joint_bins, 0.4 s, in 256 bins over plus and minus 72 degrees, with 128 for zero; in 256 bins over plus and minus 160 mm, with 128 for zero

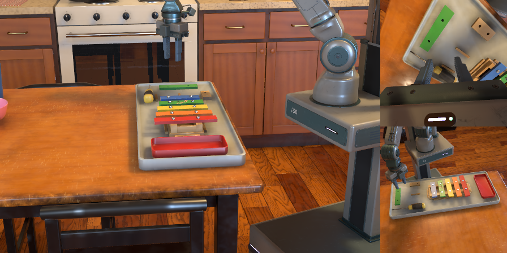R joints 41 30 5 87 -3 63 -57, 498 -338 155, 0 0 -100, -37 93 0, 43. Torso joints 405. Camera 1243 1421 630, -39 -85 -36, -91 42 -1

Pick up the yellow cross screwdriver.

127 148 141 104 116 135 79 100 128
